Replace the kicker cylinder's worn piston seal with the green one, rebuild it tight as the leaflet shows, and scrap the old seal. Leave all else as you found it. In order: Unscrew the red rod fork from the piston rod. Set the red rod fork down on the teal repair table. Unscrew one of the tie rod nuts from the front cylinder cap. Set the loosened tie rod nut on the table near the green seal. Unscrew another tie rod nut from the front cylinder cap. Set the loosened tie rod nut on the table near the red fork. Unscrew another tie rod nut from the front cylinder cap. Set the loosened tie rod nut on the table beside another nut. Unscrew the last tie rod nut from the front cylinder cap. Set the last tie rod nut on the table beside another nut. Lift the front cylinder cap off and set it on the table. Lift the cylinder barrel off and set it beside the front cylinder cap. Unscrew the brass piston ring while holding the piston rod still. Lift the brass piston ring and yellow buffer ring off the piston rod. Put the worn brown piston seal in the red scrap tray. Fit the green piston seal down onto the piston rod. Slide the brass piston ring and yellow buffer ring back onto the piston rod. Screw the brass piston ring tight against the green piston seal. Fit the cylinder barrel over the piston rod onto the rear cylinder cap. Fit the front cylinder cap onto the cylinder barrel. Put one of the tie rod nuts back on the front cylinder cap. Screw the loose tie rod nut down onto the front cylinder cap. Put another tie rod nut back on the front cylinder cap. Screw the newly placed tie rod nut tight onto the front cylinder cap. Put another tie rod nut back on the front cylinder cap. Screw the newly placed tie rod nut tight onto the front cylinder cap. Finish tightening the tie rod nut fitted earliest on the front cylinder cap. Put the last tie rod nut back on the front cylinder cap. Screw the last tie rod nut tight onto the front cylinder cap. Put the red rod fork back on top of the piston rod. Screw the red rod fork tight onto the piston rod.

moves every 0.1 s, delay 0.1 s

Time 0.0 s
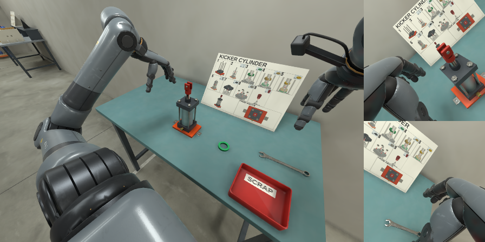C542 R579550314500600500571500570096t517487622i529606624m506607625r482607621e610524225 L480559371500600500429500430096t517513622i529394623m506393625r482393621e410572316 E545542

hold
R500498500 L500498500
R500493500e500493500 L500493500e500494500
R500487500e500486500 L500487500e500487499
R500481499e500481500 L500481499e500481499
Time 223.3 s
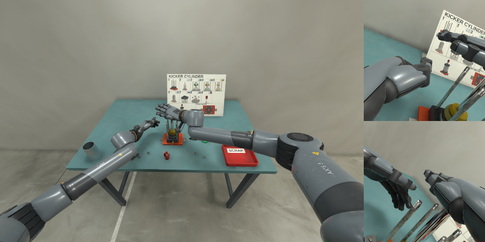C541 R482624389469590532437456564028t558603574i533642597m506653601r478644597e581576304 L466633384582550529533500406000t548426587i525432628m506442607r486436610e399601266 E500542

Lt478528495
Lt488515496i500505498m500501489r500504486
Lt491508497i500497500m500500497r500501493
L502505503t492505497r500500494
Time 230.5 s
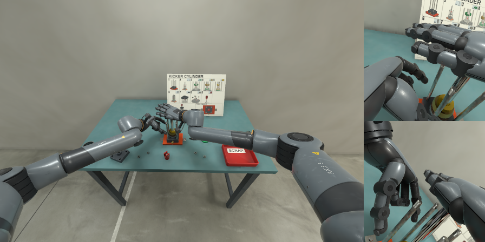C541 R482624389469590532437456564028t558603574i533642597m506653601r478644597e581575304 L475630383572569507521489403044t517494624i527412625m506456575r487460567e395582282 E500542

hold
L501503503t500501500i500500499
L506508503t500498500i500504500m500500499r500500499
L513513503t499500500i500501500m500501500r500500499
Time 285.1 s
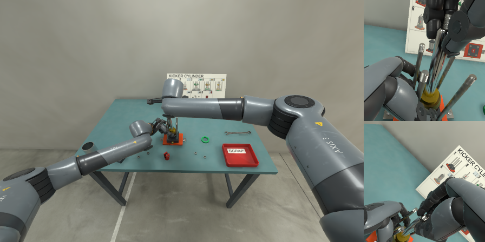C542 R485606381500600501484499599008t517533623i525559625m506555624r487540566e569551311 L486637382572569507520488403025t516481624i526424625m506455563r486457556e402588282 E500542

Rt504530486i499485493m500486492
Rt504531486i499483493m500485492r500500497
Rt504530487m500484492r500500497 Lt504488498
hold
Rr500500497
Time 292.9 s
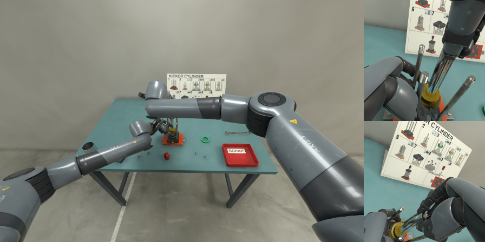C542 R488608381500600501551499586001t516537622i525561625m506548623r486543556e554550312 L486637382572569507520488403025t517481624i526423625m506455563r486457556e402588283 E500542

hold
R500499499500500500500
hold
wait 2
R500500499t504516494i499484494m500502501
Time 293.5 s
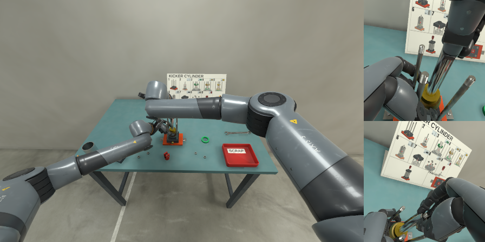C542 R488608381500600501551499586001t516537622i525561625m506548623r486543556e554549312 L486637382572569507520488403025t517481624i526423625m506455563r486457556e402588283 E500542

R500501499t501503499i500497499m500501500
Rt500499500i500501500
R500501499499500500500t500499500i500501500m500502501
R500501499t500498500i500501500m500503501
Rt500498500i500501500m500504501
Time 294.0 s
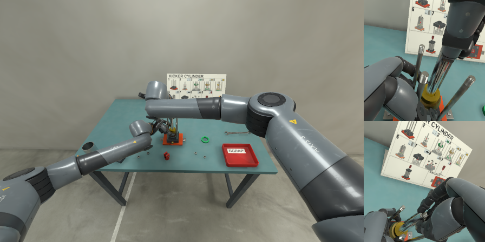C542 R488608381500600500551500586005t517535623i525564626m506549623r486543556e554550312 L485637382572569507520488403025t517481624i526423625m506455563r486457556e402588283 E500542

Rt500492500i501506499m500514500r500499503
Rt500487501i501512499m500523501r500499505
Rt500488501i501512499m500525500r500499505
Ri500505500r500499505
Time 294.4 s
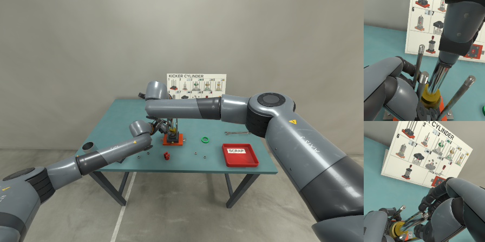C542 R488608381500600500551500586032t517524623i526575625m506570624r487542560e554550312 L485637382572569507520488403025t517481624i526423625m506455563r486457556e402588283 E500542

Ri500498500m500504500r500499505
Rm500497501r500499504
Rr500499503
hold
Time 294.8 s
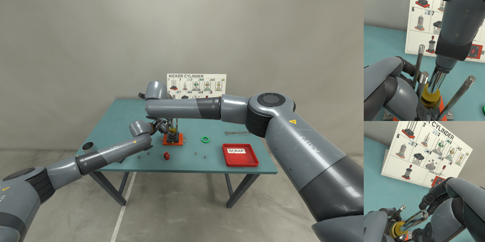C542 R488608381500600500551500586036t516521624i526573625m506573624r487541566e554550312 L486637382572569507520488403025t517481624i526423625m506455563r486457556e402588283 E500542

R500498499
R500497499
R501493499
R501486499
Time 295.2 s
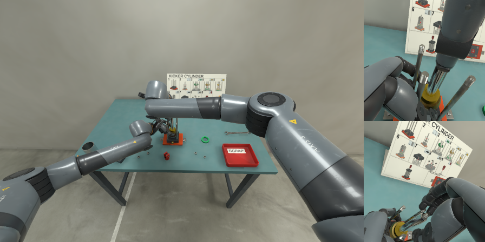C542 R488607381500600500551500586036t516521624i526573625m506573624r487540566e554549312 L486637382572569507520488403025t517481624i526423625m506455563r486457556e402588283 E500542

R500480499
R499477499
R502477498500497500500
R508480497500491500500
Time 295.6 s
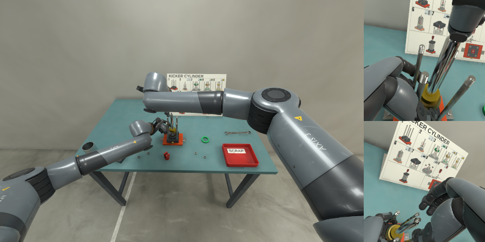C542 R488598381500600500550500587036t516521624i526573625m506573624r487540566e555546312 L486637382572569507520488403025t517481624i526423625m506455563r486457556e402588283 E500542

R515486496500485500500
R522493496500478500500e542491495
R526498495500474501500
R530501494500471504500
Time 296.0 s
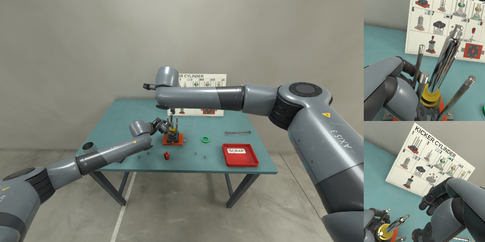C542 R497595380500600501522499598036t516521624i526573625m506573624r487540566e572542310 L486636382572569507520488403025t517481624i526423625m506455563r486457556e402588283 E500542

R533507494500473509500
R536515495500481517500
R534521497500490524500
R528524499499501527500e542522473
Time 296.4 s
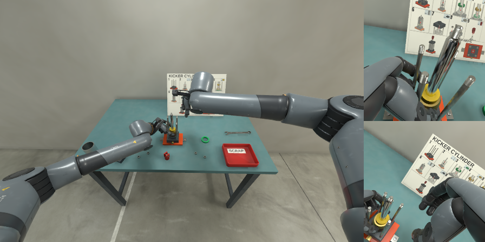C542 R510600378478598499492499600036t516521624i526573625m506573624r487540566e596549300 L485636382572569507520488403025t517481624i526423625m506455563r486457556e401588283 E500542

R520526500497510528500e530525476
R514526500496515527500
R510524500496516524500
R508520500496515520500
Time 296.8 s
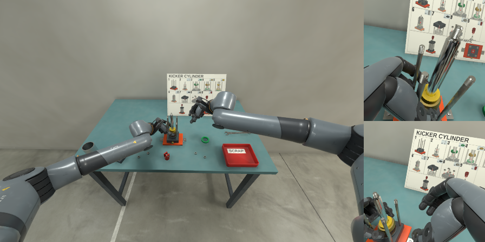C542 R516611379443582502510504599036t516521624i526573625m506573624r487540566e607561290 L485637382572569507520488403025t517481624i526423625m506455563r486457556e402588283 E500542

R506516500497512517500
R504512499498509512500
R503508499499506507500
hold
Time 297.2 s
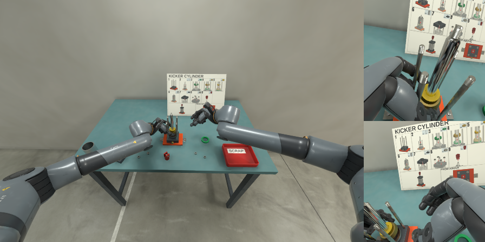C542 R517616379429570509523511597036t516521624i526573625m506573624r487540566e609570286 L485637382572569507520488403025t517481624i526423625m506455563r486457556e402588283 E500542

R500500499500500501500
hold
hold
hold
hold
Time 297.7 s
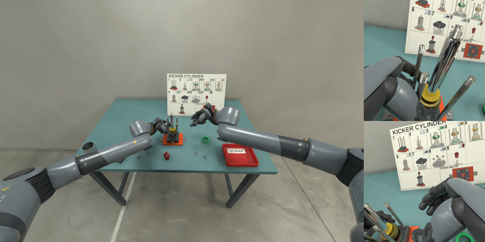C542 R517616379429569508523511597036t516521624i526573625m506573624r487540566e609570286 L485637382572569507520488403025t517481624i526423625m506455563r486457556e402588283 E500542

R500500500
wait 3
Ri500501500
R500500499t500494501i500508502m500493497
Rt500483501i502519502m500479483
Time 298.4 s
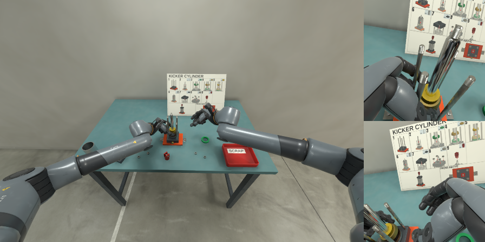C542 R517616379429570508523511597036t516520624i526573625m506573624r487540566e609570286 L485637382572569507520488403025t517481624i526423625m506455563r486457556e402588283 E500542

Rt500473499i502524500m500475467
Rt500473497i502524497m500480459
Rt501482497m500491472
Rm500498484
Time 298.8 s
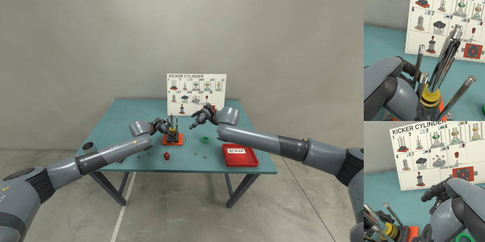C542 R517617379429570508523511597064t516493623i529602625m506545585r487540566e609570286 L485637382572569507520488403025t517481624i526423625m506455563r486457556e402588283 E500542

Rm500500493
Rt500499500
hold
hold
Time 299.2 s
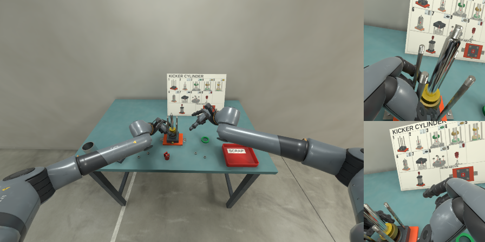C542 R517617379429570508523511597071t517487622i529605624m506544575r487540566e609570286 L485637382572569507520488403025t517481624i526423625m506455563r486457556e402588283 E500542

hold
R494504499t500504501i500496501 L500491498
R488511500t500509501i499490501 L500481498
R480520501t500510501i499489501 L500470499
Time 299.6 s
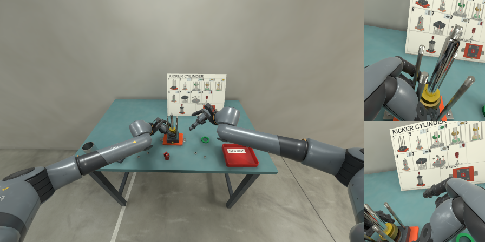C542 R515618379429569508522511597068t517489623i529603625m506544575r487540566e607573287 L485634382572569507520488403025t517481624i526423625m506455563r486457556e401587283 E500542

R475524502500501500500t500512501i499488500 L499463499
R473526502t500505501i500497501e477523509 L500459499
R474526502t500516501i499487501m500500498r500500498e478521507 L500458499
R480520501t500504500i500497500m500499500r500500501e482517505 L499459499
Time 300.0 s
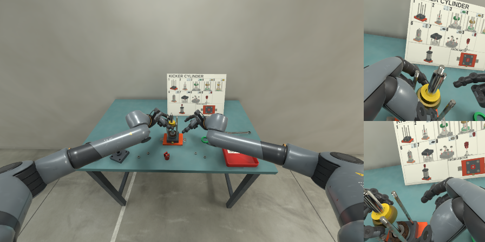C542 R505629381429570508523512597050t517501624i528591626m506544575r487540566e597582291 L486619382572569507520488403025t517481624i526424625m506455563r486457556e397579285 E500542

R486513500i500500499m500500501r500500501 L499460499
R493506500t499499499i500502499m500500501r500500501 L497460499e493477503
Rt500513499i499488499m500500498r500500498 L492463498
Rt500499500i500499500m500499500r500499500 L474476493
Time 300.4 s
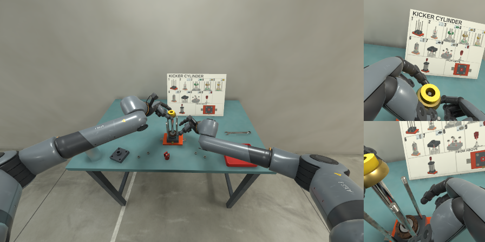C542 R500634381429570509523512597043t517507624i527587625m506544575r487540567e594585291 L485602382572569507521489403025t517481624i526424625m506455563r486457556e394570285 E500542

Rm500500501r500500501 L455490486
Rm500500501r500500501 L442497482
L440497482
L447498484
